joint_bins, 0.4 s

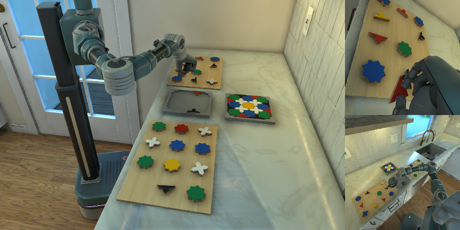R joints 83 71 -82 122 86 -56 4, 471 -162 59, 0 -1 -100, 68 74 0, 4, tips 18 33 106, 18 60 108, 7 45 63, -10 42 57, -22 42 51. Torso joints 668. Base. Camera 246 -1253 610, 12 81 -57, 99 -16 -1

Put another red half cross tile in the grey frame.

113 170 135 119 197 120 6 0 128 128 128 128 128 128 128 128 128 128 128 128 128 128 128 128 128 128 128
